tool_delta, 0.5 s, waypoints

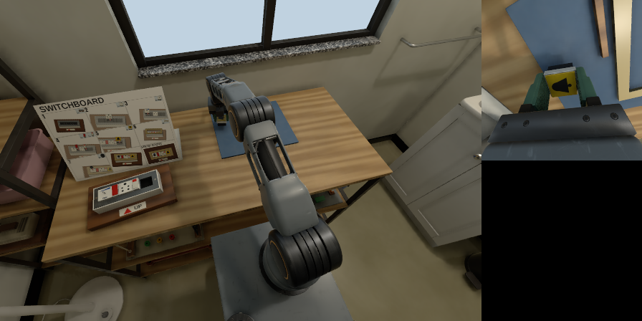R -89 643 690, 0 99 13, 100 -1 5, 44. Base. Camera 713, 0 82 57, 100 0 0

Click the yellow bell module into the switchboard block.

R427446426496500535492 B500500500
